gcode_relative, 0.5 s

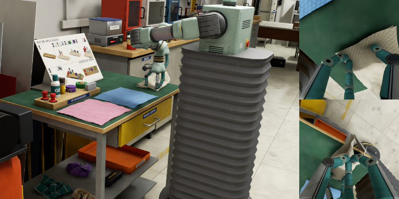R 479 -260 885, 0 0 -100, -100 0 0, 0, tips 0 -6 145, 8 8 146, -6 2 140. L 418 -93 817, 1 0 -100, 100 0 1, 42, tips 0 67 147, 9 -5 146, -8 -4 146. Base. Camera -467 1701 1382, 44 -85 -31, -88 -47 6

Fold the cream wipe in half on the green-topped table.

T1 G91 G1 X0.0 Y0.0 Z0.0 A0.0 B0.0 C0.0 S0.0
T2 G91 G1 X-0.5 Y-0.3 Z0.8 A0.0 B0.0 C0.0 S31.2
T2 M100 (thumb) 0.0 -14.3 0.1
T2 M100 (middle) 2.6 1.1 0.5
